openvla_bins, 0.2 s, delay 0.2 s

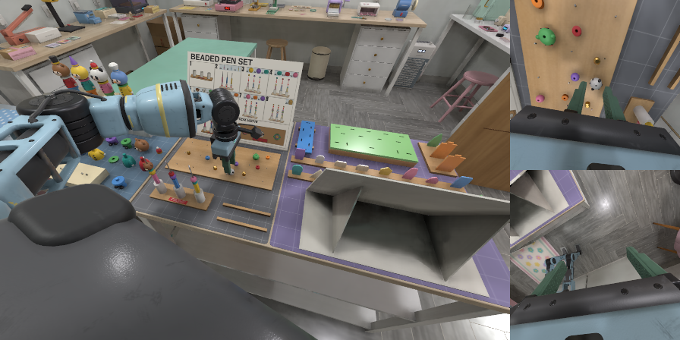R 541 163 71, 0 67 74, 87 37 -33, 110. L -82 -16 650, -1 68 74, -28 71 -65, 31. Base. Head 30 48. Camera 514, 0 -67 -74

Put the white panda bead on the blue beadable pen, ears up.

128 128 128 128 128 128 255 128 135 134 128 128 128 73 128 128 128 128 128
